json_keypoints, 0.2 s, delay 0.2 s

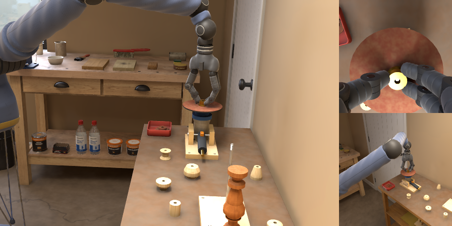R 489 -888 1051, 1 -1 -100, 32 -95 1, 15, tips 0 -19 176, 15 17 178, -15 20 178. Base. Camera -796 -1696 1504, 76 57 -32, 61 -79 4
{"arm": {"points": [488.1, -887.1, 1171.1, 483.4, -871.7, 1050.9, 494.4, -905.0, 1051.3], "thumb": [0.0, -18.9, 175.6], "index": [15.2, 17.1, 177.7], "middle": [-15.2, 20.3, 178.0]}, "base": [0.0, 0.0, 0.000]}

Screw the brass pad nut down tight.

{"arm": {"points": [488.5, -888.8, 1170.7, 488.5, -879.2, 1050.6, 490.0, -899.2, 1050.7], "thumb": [0.0, 12.2, 158.7], "index": [15.2, -6.9, 165.7], "middle": [-15.2, -6.2, 166.6]}, "base": [0.0, 0.0, -0.001]}
